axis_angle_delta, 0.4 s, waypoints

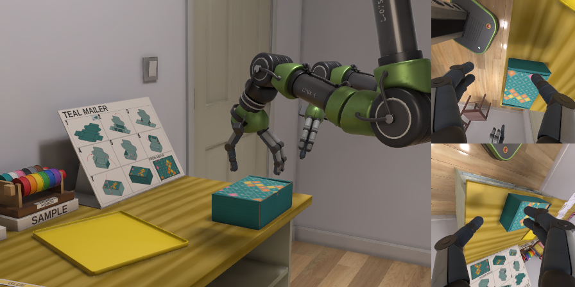R 549 -86 145, -19 50 -85, -70 53 47, 69, tips 0 -43 146, 12 43 147, -12 43 147. L 366 234 176, -2 -17 -98, 88 46 -10, 98, tips 0 58 146, 12 -57 147, -12 -57 147. Base. Camera -614 987 478, 82 -54 -20, -55 -84 1

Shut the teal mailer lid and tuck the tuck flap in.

right position: 0.0 0.0 0.0; gripper: 7.0; thumb: 0.0 0.0 0.0; index: 0.0 0.0 0.0; middle: 0.0 0.0 0.0
left position: -2.0 1.4 0.9; rotation: 0.71 0.71 -0.04 0.7; gripper: 10.0; thumb: 0.0 0.1 0.0; index: 0.0 -0.1 0.0; middle: 0.0 -0.1 0.0
base: 0.0 0.0 0.0
